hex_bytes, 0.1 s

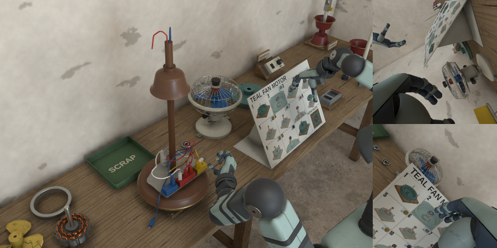R 412 747 1134, 0 100 0, -60 0 80, 81, tips 13 -10 103, 18 89 104, 3 90 105, -11 90 102. L 94 886 936, -57 27 78, -71 32 -63, 33, tips 13 -16 105, 20 -62 105, 6 -62 105, -8 -34 55. Camera 1060, 0 61 79, 100 0 0

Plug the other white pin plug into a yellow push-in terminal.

7FF80080080080080000080080080080080080080080080080080080082576688E7B784C78C959800800800800800800800800800800800800
